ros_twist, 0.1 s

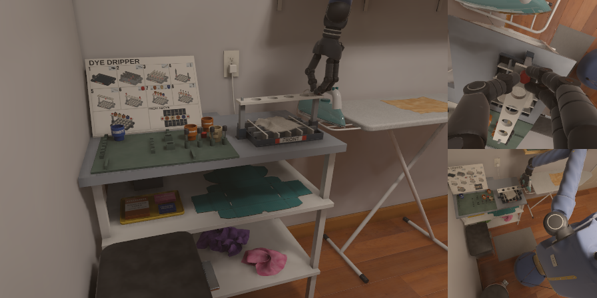R -120 -955 169, 10 -11 -99, -16 98 -13, 8, tips 0 -15 176, 15 15 177, -15 15 177. Base. Camera 619 -34 402, -34 -86 -39, -93 37 0

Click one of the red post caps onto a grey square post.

twist: {linear: {x: 0.000, y: 0.000, z: 0.000}, angular: {x: 0.00, y: 0.00, z: 0.00}}
gripper: {position: 0.007}
thumb: {thumb_x: 0.000, thumb_y: -0.022, thumb_z: 0.000}
index: {index_x: 0.000, index_y: 0.021, index_z: 0.000}
middle: {middle_x: 0.000, middle_y: 0.022, middle_z: 0.001}
cmd_vel: {linear: {x: 0.000, y: 0.000}, angular: {z: 0.00}}
